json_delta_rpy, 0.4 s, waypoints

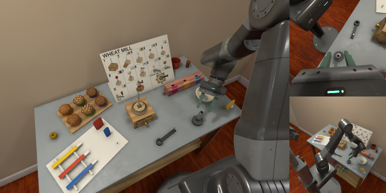R 396 -135 141, -35 42 -84, 77 64 0, 43. Base. Camera 116 281 764, 58 -22 -79, -38 -93 -1

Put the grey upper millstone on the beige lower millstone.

{"arm": {"position": {"x": 1.3, "y": 0.4, "z": -63.5}, "rotation": {"roll": 0.1, "pitch": 0.1, "yaw": 0.0}}}
